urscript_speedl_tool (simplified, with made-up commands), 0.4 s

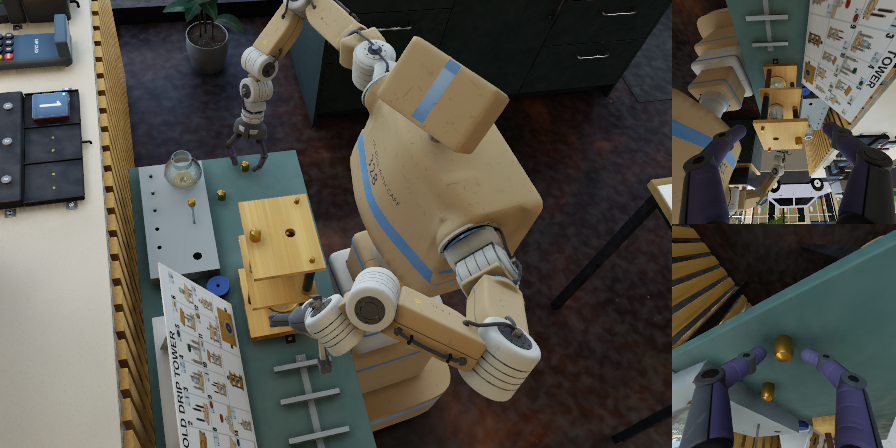R -73 1448 1136, -9 94 -33, 96 0 -27, 40, tips 0 -29 146, 0 28 146. L 78 1039 492, -13 87 48, -97 0 -25, 90, tips 0 54 146, 0 -53 147. Base. Camera 1436, 11 83 55, 99 -13 0

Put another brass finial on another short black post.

right: speedl(in_tool([0.003, 0.000, 0.002, 0.00, 0.00, 0.00]), a=5)
right: rq_move(174)
right: set_thumb([0.000, 0.000, 0.000])
right: set_index([0.000, 0.000, 0.000])
left: speedl(in_tool([0.000, 0.000, 0.000, 0.00, 0.00, 0.00]), a=5)
left: rq_move(72)
left: set_thumb([0.000, 0.000, 0.000])
left: set_index([0.000, 0.000, 0.000])
set_base([0.000, 0.000, 0.000])
